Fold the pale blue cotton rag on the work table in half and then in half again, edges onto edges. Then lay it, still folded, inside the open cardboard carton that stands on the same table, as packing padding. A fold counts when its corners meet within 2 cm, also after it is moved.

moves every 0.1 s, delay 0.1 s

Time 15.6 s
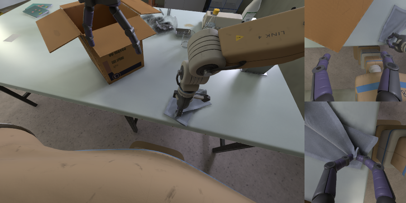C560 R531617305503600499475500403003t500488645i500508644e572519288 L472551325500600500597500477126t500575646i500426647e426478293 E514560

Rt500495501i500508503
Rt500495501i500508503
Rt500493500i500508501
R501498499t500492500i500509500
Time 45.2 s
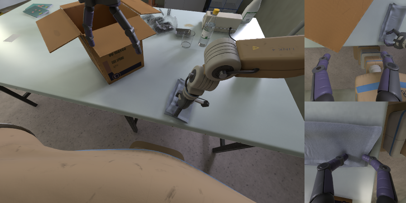C560 R530621309485599506461500408032t500475646i500524647e586531288 L472551325500600500597500477126t500575646i500426647e426478294 E514560

Rt500505498i500492498
Rt500510497i500485495
Rt500513496i500481493
Rt500511497
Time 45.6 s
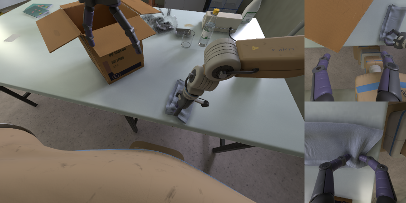C560 R530622309485599506461500408010t500484643i500511643e586531288 L472551325500600500597500477126t500575646i500426647e426478294 E514560

Rt500508498i500490497
Rt500508498i500490497
hold
Rt500508497i500489496
Rt500509497
Ri500489496
hold
hold
Rt500509497i500488495
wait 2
R501493500t500510496e500493500
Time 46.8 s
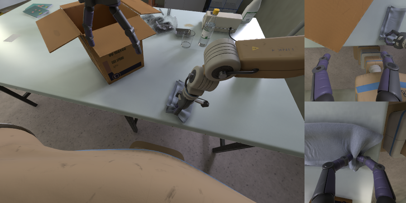C560 R530622309485599506461500408005t500487644i500509644e586531288 L472551325500600500597500477126t500575646i500426647e426478294 E514560

R502485501i500487495
R503478506500500501500
R505474510
R508475516500500501500t500510496
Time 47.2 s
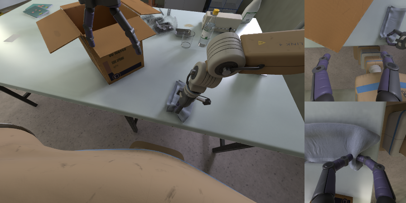C560 R530616311484599506461500408005t500487644i500509644e588526287 L472551325500600500597500477126t500575646i500426647e426479294 E514560

R510479520
R510484522500500501500
R511489524501500501500i500486494
R512494526501500501500
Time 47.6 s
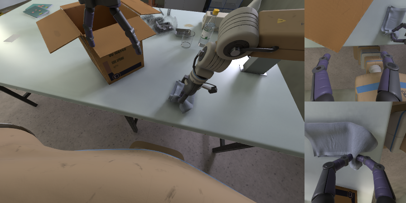C560 R534609320483598506461499408005t500487645i500509644e588522286 L472551325500600500597500477126t500575646i500426647e426478294 E514560

R512499527501500501500
R512503526501500501500t500511496
R513507526501500501500
R512510525501500501500
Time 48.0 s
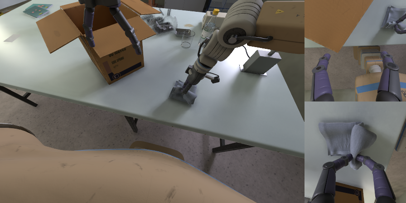C560 R539609331482598507461499408005t500487645i500509644e586524287 L472551325500600500597500477126t500575646i500426647e426478294 E514560

R511512523
R509512519502501501500t500511495
R507509515
R505505508
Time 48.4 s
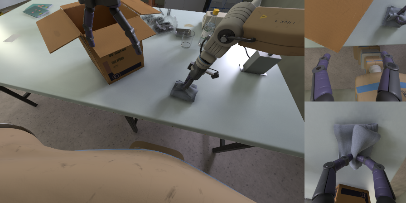C560 R543614341480598508461499408005t500488645i500509644e582529289 L472551325500600500597500477126t500575646i500426647e426478293 E514560

R502501502
hold
hold
hold
R500499501500499500500
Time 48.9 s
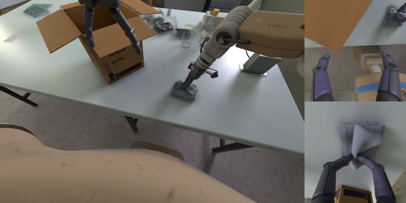C560 R544615343480598508461500408005t500488645i500509644e581529289 L472551325500600500597500477126t500575646i500426647e426478294 E514560

R500500503500498501500
R500501504501497501500
R500502503501497501500
Rt500507497i500491496
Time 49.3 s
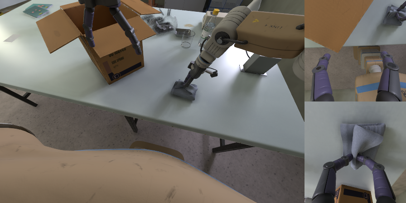C560 R544616344479597508464500407005t500488645i500509644e579530289 L472551325500600500597500477126t500575646i500426647e426478294 E514560

R500499500t500500499i500501500
R501498499t500495501i500507502
Rt500495501i500508502
Rt500495501i500508502
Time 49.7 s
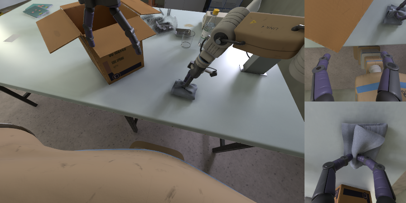C560 R544616345479597508464500407011t500484646i500513645e579530290 L472551325500600500597500477126t500575646i500426647e426478294 E514560

Rt500494500i500509501
Rt500493500i500508500
R500498497t500495500
R500496497t500493500i500507500
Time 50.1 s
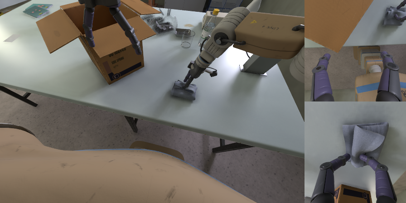C560 R544616345479597508464500407028t500477646i500522646e579530289 L472551325500600500597500477126t500575646i500426647e426478294 E514560

R500494498
R500492499
R501489500500500501500t500499500
R502484500
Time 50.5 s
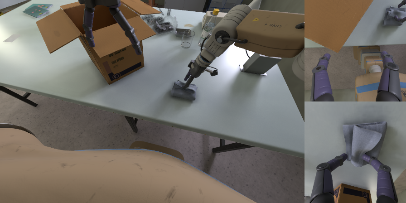C560 R544614345479597508464500407039t500471646i500527647e579529289 L472551325500600500597500477126t500575646i500426647e426478294 E514560

R504481500
R504481497
R503485495500500499500
R502491495
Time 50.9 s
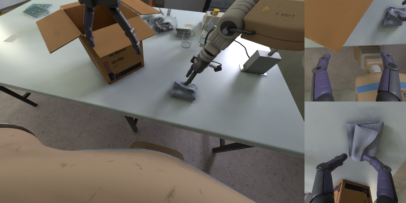C560 R545607345478597508464500407039t500471646i500527647e581524288 L472551325500600500597500477126t500575646i500426647e426478294 E514560

hold
hold
hold
R499504491504498498500t500496500i500505500
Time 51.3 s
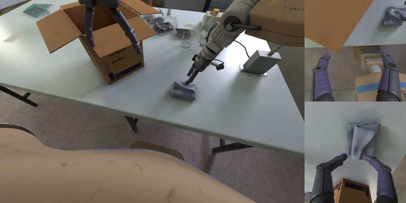C560 R545606345479597508464500407039t500471646i500527647e581524288 L472551325500600500597500477126t500575646i500426647e426478294 E514560

R498509485508497497500
R498514483511497496500t500496500
R498516485512497496500
R500515494510498497500e509507498
